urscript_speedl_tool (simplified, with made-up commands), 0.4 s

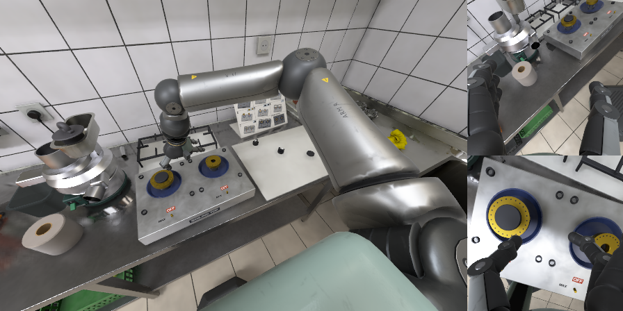R -213 445 414, -26 93 27, 67 -3 74, 67, tips 0 -43 145, 23 102 129, 0 41 147, -23 102 129. L -526 313 -64, 13 51 85, 90 30 -32, 126, tips 0 76 145, 23 -74 147, 0 -74 147, -23 -74 147. Base. Head -24 45. Camera 1472, 0 71 71, 100 0 0

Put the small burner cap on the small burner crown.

right: speedl(in_tool([-0.115, 0.198, -0.001, -0.17, 0.00, 0.46]), a=5)
right: rq_move(120)
right: set_thumb([0.000, 0.000, 0.000])
right: set_index([0.000, 0.000, 0.000])
right: set_middle([0.000, 0.000, 0.000])
right: set_ring([0.000, 0.000, 0.000])
left: speedl(in_tool([-0.001, -0.001, 0.000, 0.00, 0.00, 0.00]), a=5)
left: rq_move(0)
left: set_thumb([0.000, 0.000, 0.000])
left: set_index([0.000, 0.000, 0.000])
left: set_middle([0.000, 0.000, 0.000])
left: set_ring([0.000, 0.000, 0.000])
set_base([0.000, 0.000, 0.000])
set_head([0.00, 0.00])
